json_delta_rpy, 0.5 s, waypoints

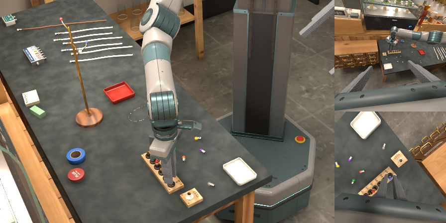R 786 -150 848, 1 0 -100, 100 -8 1, 18. L 624 215 1206, 28 -68 -68, -77 -58 26, 128. Camera 1711 186 1898, -73 -26 -64, -27 96 -8

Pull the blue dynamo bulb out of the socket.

{"right": {"position": {"x": -0.1, "y": 0.1, "z": 0.0}, "rotation": {"roll": -0.1, "pitch": 0.1, "yaw": -0.9}, "grip": 0.11}, "left": {"position": {"x": 0.0, "y": -0.1, "z": 0.1}, "rotation": {"roll": 0.0, "pitch": -0.1, "yaw": 0.0}}}
